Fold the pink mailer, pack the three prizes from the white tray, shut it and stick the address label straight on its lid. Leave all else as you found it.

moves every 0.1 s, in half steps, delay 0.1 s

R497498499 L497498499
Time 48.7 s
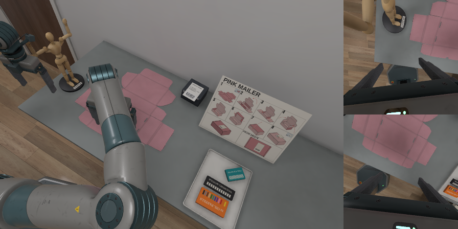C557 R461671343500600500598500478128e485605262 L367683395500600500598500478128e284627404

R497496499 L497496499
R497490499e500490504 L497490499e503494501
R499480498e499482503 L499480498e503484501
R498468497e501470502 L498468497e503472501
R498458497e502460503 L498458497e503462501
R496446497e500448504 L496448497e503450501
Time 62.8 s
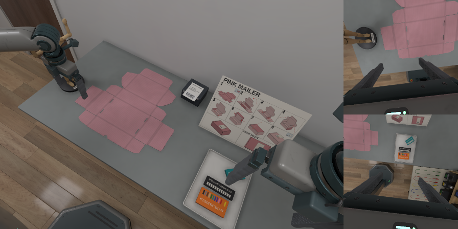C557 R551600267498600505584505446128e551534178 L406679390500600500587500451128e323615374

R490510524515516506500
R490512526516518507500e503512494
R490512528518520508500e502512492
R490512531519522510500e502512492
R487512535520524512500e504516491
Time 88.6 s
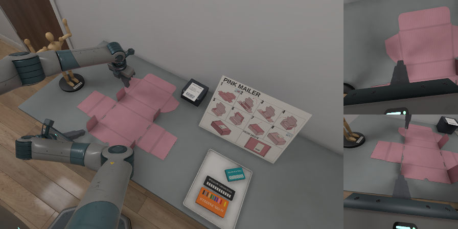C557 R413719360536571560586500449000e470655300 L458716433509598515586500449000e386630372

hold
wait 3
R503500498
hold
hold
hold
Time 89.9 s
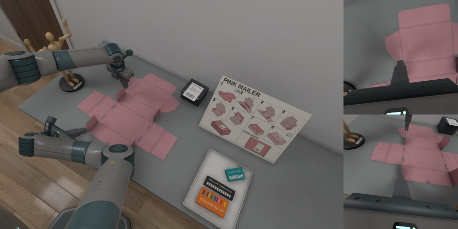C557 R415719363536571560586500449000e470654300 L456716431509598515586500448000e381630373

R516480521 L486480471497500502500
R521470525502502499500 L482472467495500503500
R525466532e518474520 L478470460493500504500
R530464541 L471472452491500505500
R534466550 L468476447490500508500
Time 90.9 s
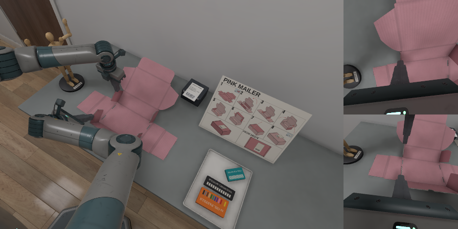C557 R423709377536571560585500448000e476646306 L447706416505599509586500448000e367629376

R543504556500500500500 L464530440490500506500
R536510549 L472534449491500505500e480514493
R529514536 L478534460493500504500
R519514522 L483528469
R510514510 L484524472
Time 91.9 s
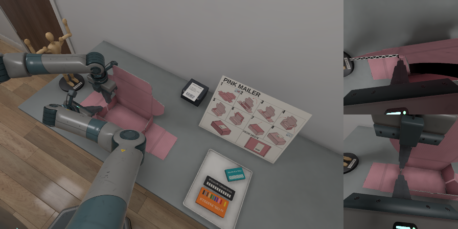C557 R431709388537570561585501448000e479643308 L438711400502600504586500448000e356633374

L487510473
L493508483
L498508492
L500512496
L501516497
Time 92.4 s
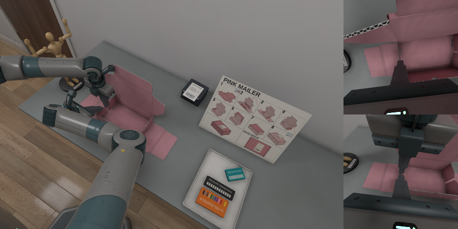C557 R431709388537570561585501448000e479643308 L436713396502600503586500448000e353634373

L502516499
hold
hold
hold
R502496474
R507482450497500502510e532500496
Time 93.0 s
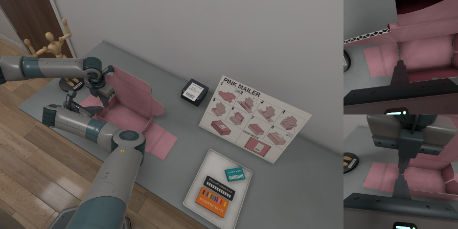C557 R431709388537570561585501448000e479643308 L436713396502600503586500448000e353635372

R533468424495500503509e569496489
R566458413495500503518e602490482
R604462415491500505500e631488468
R629472424490500506510e646484458
R645480436486500508500e652476448
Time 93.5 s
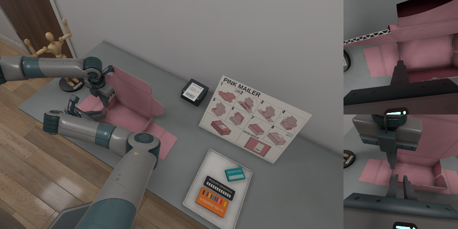C557 R441703374535573559586501448028e499641303 L436713396502600503586500448000e353635372

R652486443481500511508e652468441
R648492457467502518500e644454443
R640496472453502526505e629444449
R628500488442502535500e607438461
R615504498439500538504
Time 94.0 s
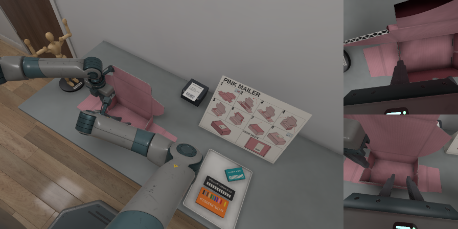C557 R466702365528584546585500448041e521636295 L436713396502600503586500448000e353635372

R597532501441500537500
R574564502449500533500
R549596502463500525500
R525612500479500516500
R511606499489500509500
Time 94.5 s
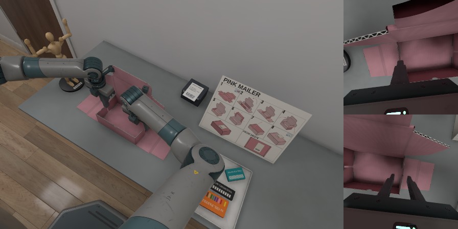C557 R485712365506599510586500448045e529632291 L436713396502600503586500448000e353635373

R503590498495500503485e469536501
R502560499
R500532500500500500500
hold
R500504500500500500470
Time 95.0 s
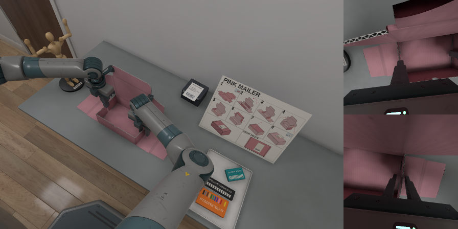C557 R486726365503600506586500448030e525637291 L436713396502600503586500448000e353635372

hold
hold
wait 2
L503512498
R501502497 L507506496
R501510497497500495500 L506492494497500502500
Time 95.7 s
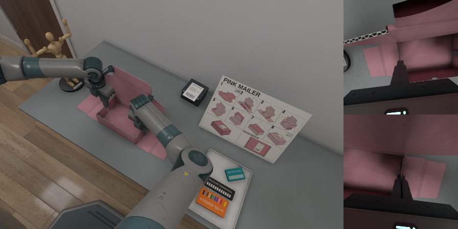C557 R486727365504600506585500448002e525637291 L436713396502600503586500448000e353635372

R502518499494500490500 L503478496495500503500
R502520499 L490462503495500503500
L472454516497500502500
R505520497494502490500 L438468537
L411488554e434472505
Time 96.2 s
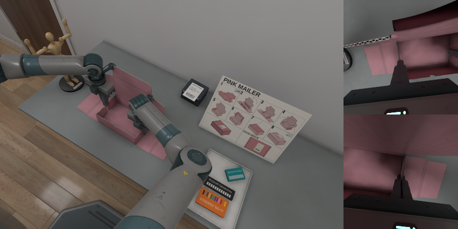C557 R485727366504600506586499448002e524637291 L435709396501600501586500448000e353633374

L391502567
L382512572
L381524573500504500500
L386538570500508500500
L398554564500514500500
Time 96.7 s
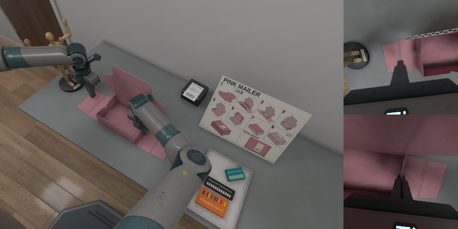C557 R485727366504600505586499448002e524637292 L415709408500600500585500448000e339628373

L415564552501518502500
L434562541501518502500
L450554530503516501500
L468536520502512499500
hold
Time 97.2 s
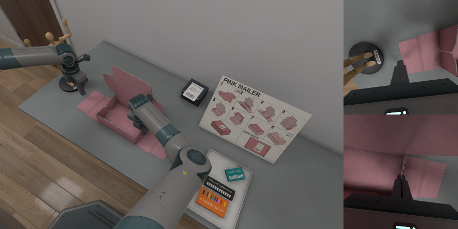C557 R485727366504600505586499448002e524637292 L398721419500600500579500439000e332630371

hold
L498502501
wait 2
L500500500
hold
L501502502
L502502503
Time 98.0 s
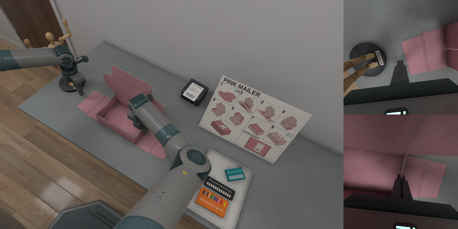C557 R485727366504600505586499448002e524637292 L397723420501600500578500437000e332631370

hold
hold
hold
hold
R503520496 L503518498
L505532497
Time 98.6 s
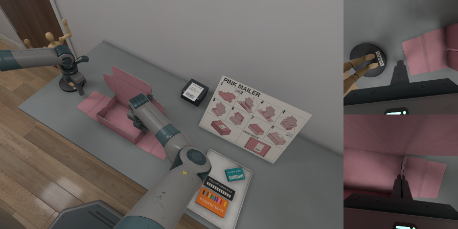C557 R485727366504600505586499448002e524637292 L397723420501600500578500437000e332631370

L507540496
L510532494
L517520490
L524508485e518502504
L524502485
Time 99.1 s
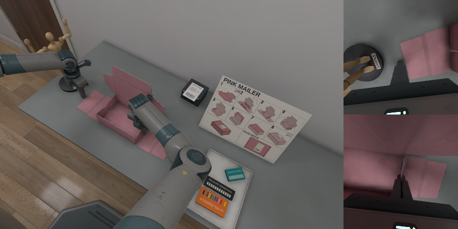C557 R485727366504600505586499448002e524637292 L399729419500600500578500437000e335634370

L518500488502500499500
L512498493510500492500
L512496493516502484500
L512494493522502478500
L512492493525500475500
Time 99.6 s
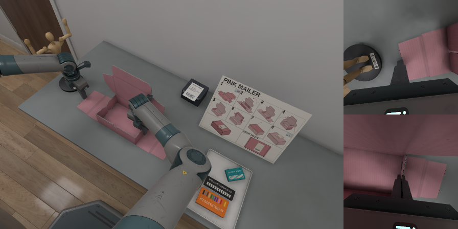C557 R485727366504600505586499448002e524637292 L400729419505600508578502437000e330633368

L513490490519486480500
L512486489511474487500
L514478488503474494500
L516472487
L521464484
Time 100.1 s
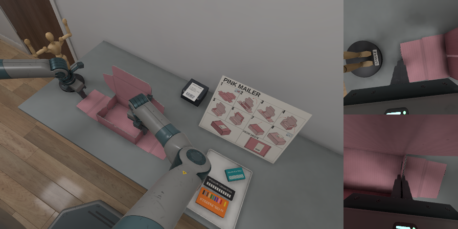C557 R485727366504600505586499448002e524637291 L400726418510598519585502447000e323634365

L527458483
L533456477493500499500
L542456472488500502500
L551462467482500505500
L557472463481502506500
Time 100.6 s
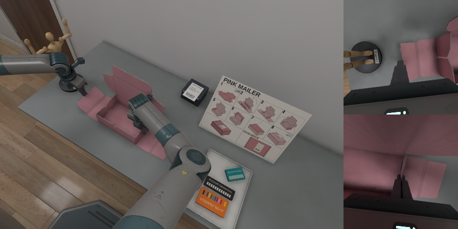C557 R485727366505600505586499448002e524637292 L403718416508598516586502449000e324631367

L563482461481502506500
L564486460482502508500
L562470463482500508500
R503520496 L562450463484500509500e566486525
L564442460e561482523
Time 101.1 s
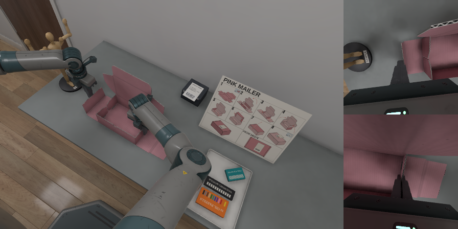C557 R485727366504600505586499448002e524637292 L415713409502600504585500448000e336631371

L570444457493500504500
L573456455
L578466455498500501512
L576480456
L569492459500500500533
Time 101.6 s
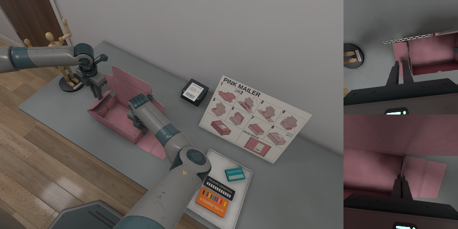C557 R485727366505600505586499448002e524637292 L430703400499600500585501448012e349629375

L551506469
L532518480499500498528
L517528490
L510536494499500498503
L509542495500500500500
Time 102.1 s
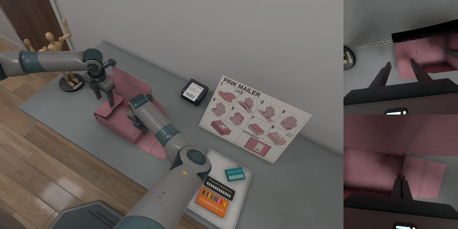C557 R485727366504600505586499448002e524637292 L437706396500600500586500448073e355632374

L507548496500500500494
L503552496
L501556497500500500493
L499562498
L496568500501500502490
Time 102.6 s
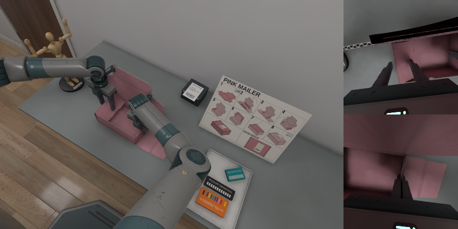C557 R485727366505600506586499449003e524637292 L437715395501600500586499448060e356636372

L497564502e512520489
L491552505501500502490
L491538505
L490526506501500502490
L489518504
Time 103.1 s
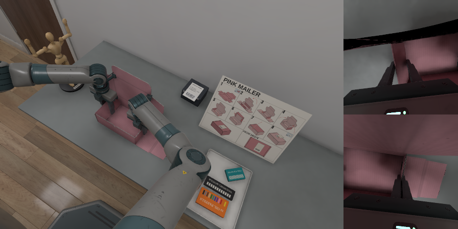C557 R485727366505600506586499448002e523637292 L437724395501600500585499448031e358639370

L490514506501500502490
L491508505501500502487
L494504501500500500490
R506514494496500493500 L496500500500500500490
R506510494498500497500 L497498499500500500491
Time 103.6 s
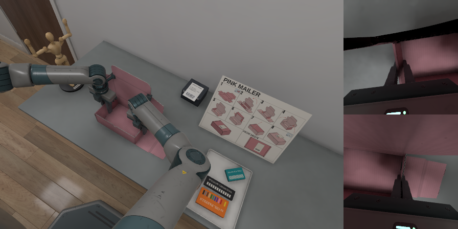C557 R485727366505600506586499448002e524637292 L436725396500600500586500448015e357640370

R506506494500502500500 L499498498500500500492
R506502494501502502500 L501498497500500500494
L503498496500500500494
L503498496500500500495
hold
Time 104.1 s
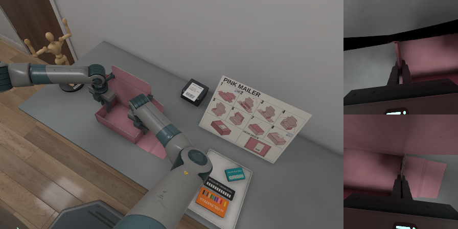C557 R485727366504600506585500448002e525637291 L435725397500600500586500449009e356640370

R500502496
hold
hold
hold
hold
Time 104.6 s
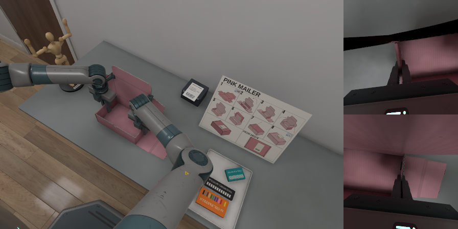C557 R486727366504600506585500448002e525637291 L435726397500600500586500449008e356640370

hold
hold
L501500497
L501504497
hold
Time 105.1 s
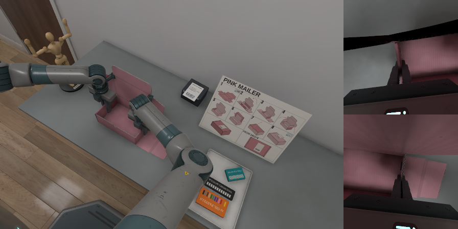C557 R486727366504600506585500448002e525637291 L435726397500600500586500449008e356640370

hold
hold
R501496497500500500540
R501484497502500499540
R501444497509500495534
R499400498519500489500 L501504497
